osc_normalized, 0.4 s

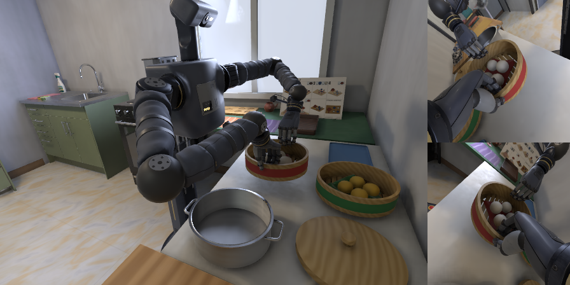R 351 -31 122, 0 0 -100, 2 100 0, 1, tips 16 41 122, 21 57 124, 4 57 124, -12 59 122, -27 63 109. L 357 200 123, 0 0 -100, 3 100 0, 1, tips 15 -38 123, 21 -54 124, 5 -55 123, -12 -57 121, -28 -61 109. Base. Camera 609 -677 521, -54 75 -39, 83 55 -8

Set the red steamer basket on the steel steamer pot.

[-0.009, -0.069, 0.159, 0.000, 0.000, 0.000, 1.00, 0.000, 0.000, 0.000, 0.000, 0.000, 0.000, 0.000, 0.000, 0.000, 0.000, 0.000, 0.000, 0.000, 0.000, 0.000, -0.007, -0.072, 0.156, 0.000, 0.000, 0.000, 1.00, 0.000, 0.000, 0.000, 0.000, 0.000, 0.000, 0.000, 0.000, 0.000, -0.001, -0.006, 0.005, 0.000, 0.000, 0.000, 0.000, 0.000, 0.000]
